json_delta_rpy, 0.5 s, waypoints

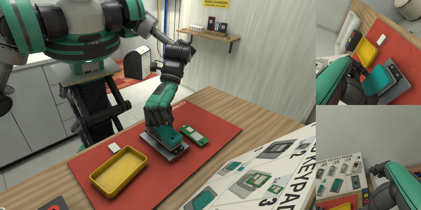R 406 -345 274, 51 66 -55, 86 -39 33, 96, tips 15 -12 123, 21 106 124, 4 106 125, -13 107 122, -28 104 102. L 547 15 66, 34 3 -94, -7 100 1, 27, tips 15 -17 125, 14 -74 126, 6 -45 63, -10 -42 56, -22 -41 51. Base. Camera 871 -253 425, -66 51 -55, 61 79 0

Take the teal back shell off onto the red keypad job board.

{"right": {"position": {"x": -0.4, "y": 0.2, "z": 0.3}}, "left": {"position": {"x": 1.0, "y": 4.8, "z": 8.5}, "grip": 0.13, "thumb": {"thumb_x": 1.2, "thumb_y": -20.5, "thumb_z": -4.0}, "index": {"index_x": 2.9, "index_y": 21.8, "index_z": -5.0}, "middle": {"middle_x": 0.0, "middle_y": -0.1, "middle_z": 0.0}, "ring": {"ring_x": -0.2, "ring_y": -0.3, "ring_z": -0.4}, "little": {"little_x": 0.4, "little_y": 0.0, "little_z": 0.0}}}
